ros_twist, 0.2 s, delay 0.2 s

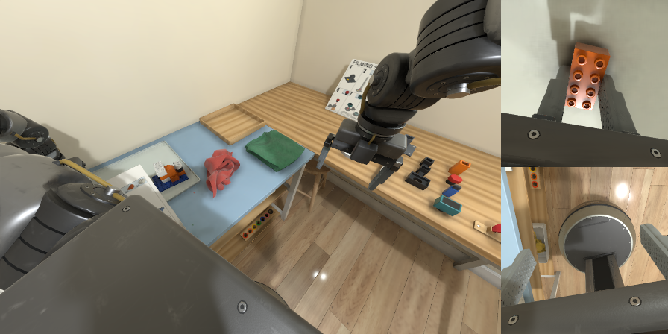R 456 -12 263, 0 0 -100, 0 -100 0, 110. L 87 814 26, 0 0 -100, 90 -44 0, 30. Base. Camera 117 43 570, 57 36 -74, 54 -84 0

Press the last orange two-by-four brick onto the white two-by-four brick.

right_twist: {linear: {x: 0.000, y: 0.000, z: 0.000}, angular: {x: 0.00, y: 0.00, z: 0.00}}
right_gripper: {position: 0.110}
left_twist: {linear: {x: 0.046, y: -0.052, z: 0.083}, angular: {x: 0.00, y: 0.00, z: 0.00}}
left_gripper: {position: 0.000}
cmd_vel: {linear: {x: 0.000, y: 0.000}, angular: {z: 0.00}}
